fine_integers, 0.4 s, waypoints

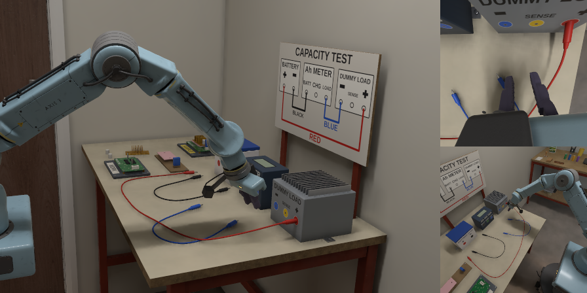R 714 -98 87, 42 8 -90, 21 -98 1, 26. Base. Camera 183 -1134 551, 38 89 -27, 92 -39 3
71353,-9842,8661,-30095,-3224,-6824,2559,0,0,0

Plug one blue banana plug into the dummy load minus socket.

67872,-5452,6109,-29554,-5219,-6499,2559,25,2,-1
